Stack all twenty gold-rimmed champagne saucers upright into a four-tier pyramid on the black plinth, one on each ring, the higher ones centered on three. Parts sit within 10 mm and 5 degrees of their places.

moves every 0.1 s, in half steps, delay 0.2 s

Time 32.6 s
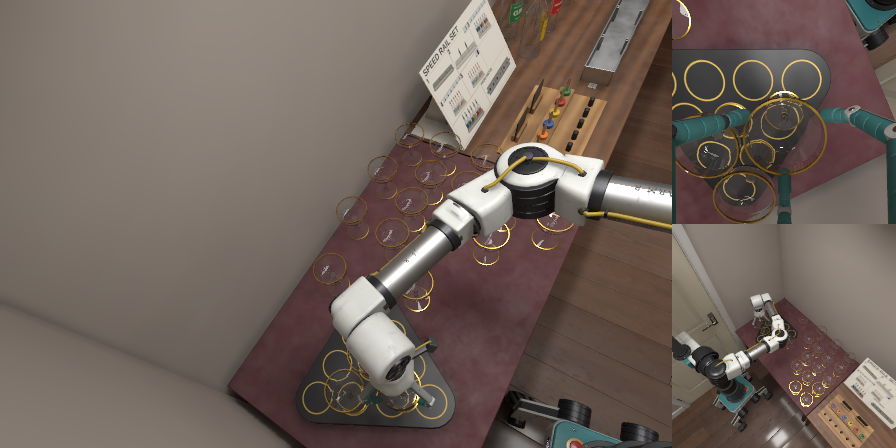C556 R483727290501600500493500400082t500453699i542525699m459524699e548646349

hold
hold
R502498499
R502498499
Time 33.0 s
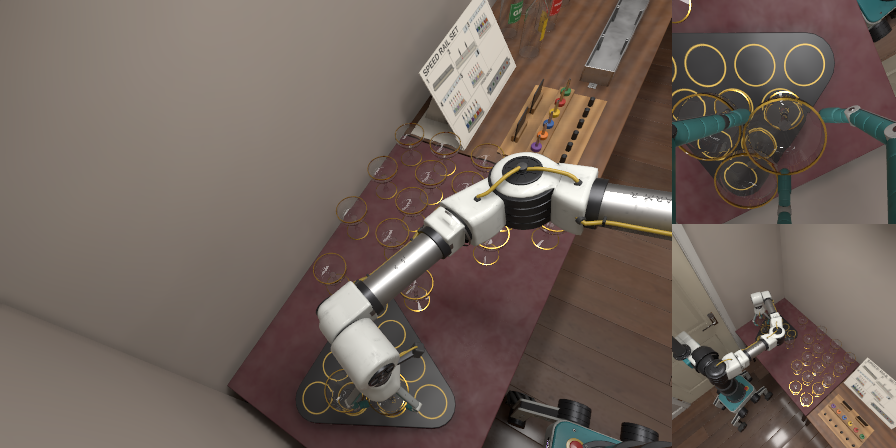C556 R479727289500600500493500400082t500453699i542525699m459524699e547646347

hold
hold
R500508500
R498518501
R497528502500498500500
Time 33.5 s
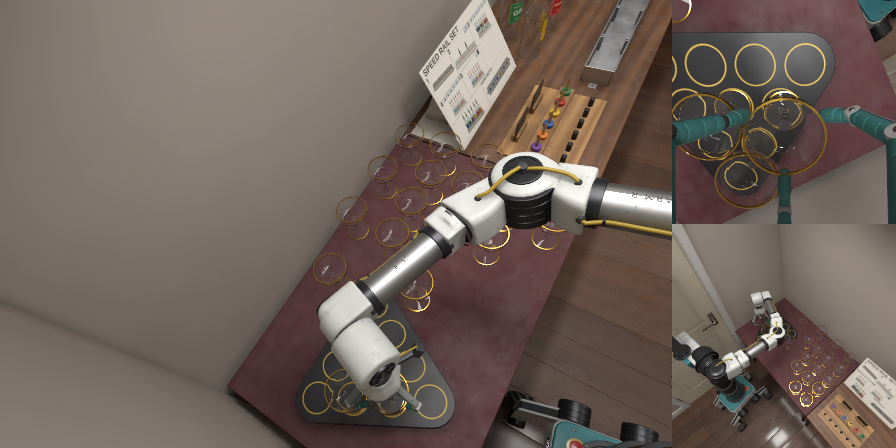C556 R479727289500600500493500400082t500453699i542525699m459524699e547647347

R497530502
R500526500
R502520499
R501512497
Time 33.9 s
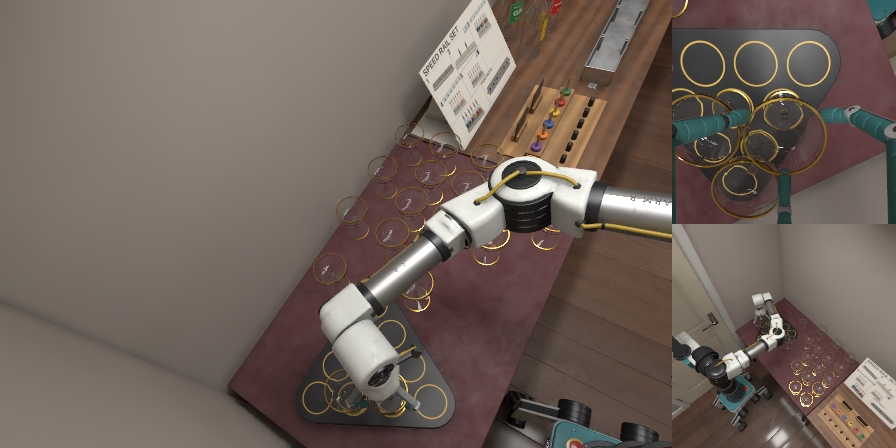C556 R479733290500600499494499400082t500453699i542525699m459524699e547649347

hold
R501500497
hold
hold
